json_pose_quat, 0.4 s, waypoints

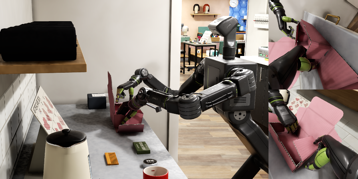R 527 -249 84, 24 28 -93, 82 45 35, 55, tips 15 -1 124, 16 95 125, 6 44 75, -10 40 66, -21 39 60. L 561 -47 29, 59 -2 -81, 4 100 0, 0, tips 15 -43 124, 20 -55 126, 3 -53 124, -12 -51 121, -27 -50 109. Base. Camera 815 1769 576, -17 -97 -20, -99 17 0
{"right": {"position": [0.527, -0.249, 0.084], "rotation": [0.034, 0.490, 0.851, 0.185], "gripper": 0.055, "thumb": [0.015, -0.001, 0.124], "index": [0.016, 0.095, 0.125], "middle": [0.006, 0.044, 0.075], "ring": [-0.010, 0.040, 0.066], "little": [-0.021, 0.039, 0.060]}, "left": {"position": [0.561, -0.047, 0.029], "rotation": [0.311, 0.016, 0.950, -0.007], "gripper": 0.000, "thumb": [0.015, -0.043, 0.124], "index": [0.020, -0.055, 0.126], "middle": [0.003, -0.053, 0.124], "ring": [-0.012, -0.051, 0.121], "little": [-0.027, -0.050, 0.109]}, "base": [0.000, 0.000, 0.000]}

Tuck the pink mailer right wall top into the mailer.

{"right": {"position": [0.526, -0.241, 0.076], "rotation": [0.043, 0.446, 0.892, 0.064], "gripper": 0.054, "index": [0.016, 0.093, 0.125], "little": [-0.021, 0.039, 0.059]}, "left": {"position": [0.562, -0.045, 0.023], "rotation": [0.307, 0.016, 0.952, -0.005], "thumb": [0.020, -0.074, 0.108], "index": [0.019, -0.025, 0.109], "middle": [0.004, -0.046, 0.121], "ring": [-0.013, -0.049, 0.120], "little": [-0.027, -0.050, 0.108]}}
